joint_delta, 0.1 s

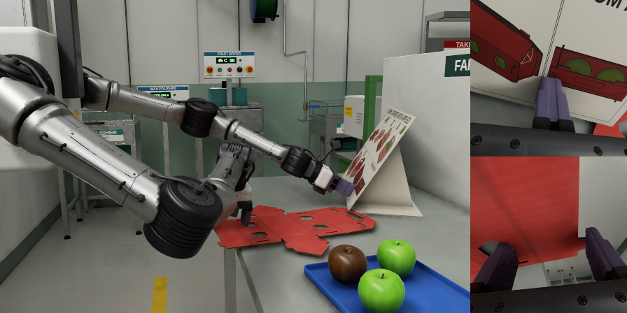R joints 55 23 -73 103 69 -85 -24, 447 -4 870, -9 27 -96, -99 -11 6, 82. L joints 76 12 -109 41 23 -14 -98, 826 134 894, 86 -21 -46, -24 -97 1, 0. Torso joints 342. Base. Camera 336 -967 1209, 14 97 -18, 99 -14 -2

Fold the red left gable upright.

R495509499502509491509498 L494493504484494502501500 B500500500
